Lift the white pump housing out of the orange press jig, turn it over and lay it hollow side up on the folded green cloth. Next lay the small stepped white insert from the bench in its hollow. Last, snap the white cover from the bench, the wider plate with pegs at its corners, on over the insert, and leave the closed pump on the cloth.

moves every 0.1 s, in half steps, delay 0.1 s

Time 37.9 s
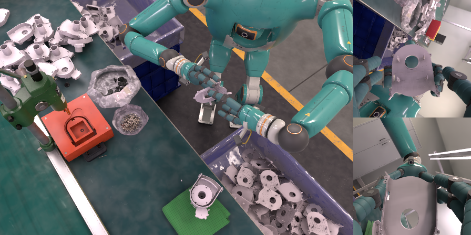C561 R532681374562470428455411498068t500455646i512539647m488541647e453726472 L531683364432535564454411499087t500553646i512448647m488448647e621667381

L472514524
L480510520502500501500
L484508515
L491504507
hold
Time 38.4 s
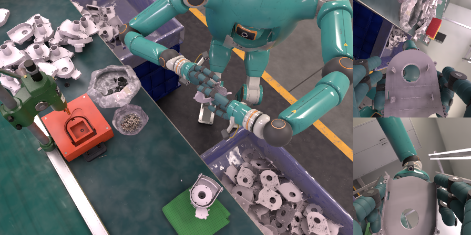C561 R532681374562470428455411498068t500455646i512539647m488541647e453726472 L525686369432534565454411499087t500553646i512448647m488448647e620669381

hold
hold
Lt500492500m500507500
hold
Lm500507500
Lt500496500m500507500
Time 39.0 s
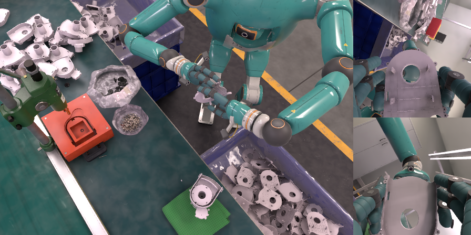C561 R532681374562470428455411498068t500455646i512539647m488541647e453726472 L525686369432534565454411499078t500546646i512448647m488454647e620669381

Lt500497500m500507500
Lt500498500m500507500
Lm500507500
Lt500498500m500507500
Lt500496499
hold
Lt500495499
Rt500502500
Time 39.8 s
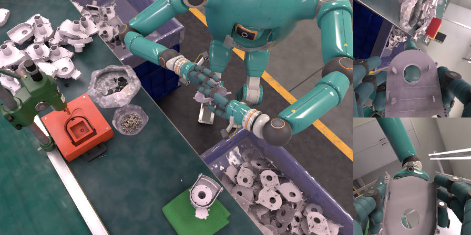C561 R532681374562470428455411498068t500456646i512539647m488542647e453726472 L525686369432534565454411499073t500544645i512448647m488458647e620669381

Rt500501500m500497500 Lt500496500
Ri500499500m500499500
Rt500499500i500501500m500501500
Rt500498500i500503500m500503500
Rt500496500i500504500m500504500
Rt500495500i500505500m500505500
Rt500492500i500511500m500508500
Rt500494500
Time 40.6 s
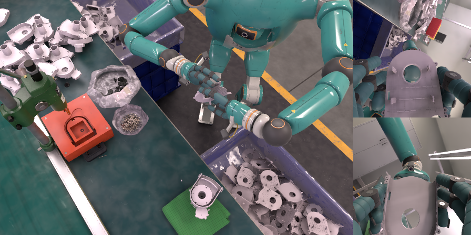C561 R532681374562470428455411498074t500452646i512543647m488545647e453726472 L525686369432534565454411499072t500543645i512448647m488458647e620669381

hold
Rt500499500
R499500502
R495504507
R488508515
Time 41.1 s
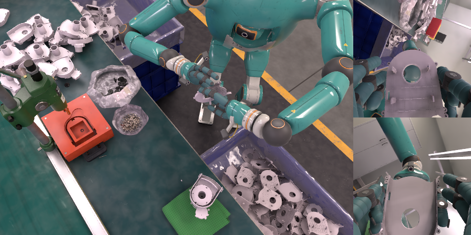C561 R532681375562470428455411498087t500447646i512552647m488552647e453726472 L525686369432534565454411499073t500543645i512448647m488458647e620669381

R477512528
R467516539 L500500500498500499500
R460516545 L498502489487496500500
R457514546 L495504473475490499500
R452510544 L494508453454484498500
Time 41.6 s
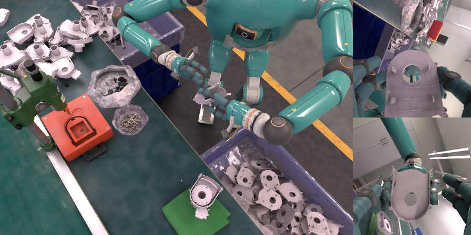C561 R523685384562470427455411498088t500447646i512552647m488552647e447716486 L525686367431538562454411503073t500543645i512448647m488458647e620668381

R451504540 L496514437437480496500e528450500
R464500529 L498520429430482493500e526448503
R477500517 L500526425428482488500e519450505
R489500507 L503530422427484484500e514450509
R497500503 L507534422428486480500
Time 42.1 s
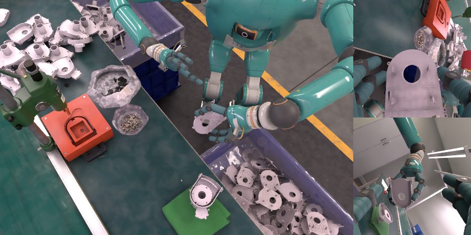C561 R513686392562470427455411498088t500447646i512552647m488552647e441698500 L524692348429568517444430545073t500543645i512448647m488458647e626657382

L510540421429486474500
L512544421432488471500
L516550421435488468500
L517552423438488465500
R500500500500498500500 L516540440453490470500
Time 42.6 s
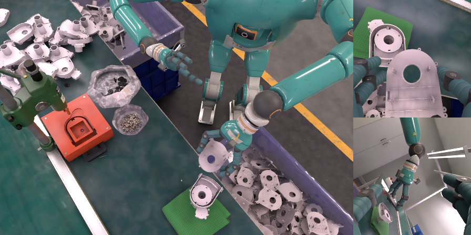C561 R513686392562470427455411499088t500447646i512552647m488552647e441698500 L529705325450578462427486567073t500543645i512448647m488458647e621646386

L511528459469494480500
L508516479484496490500
L502506494
hold
hold
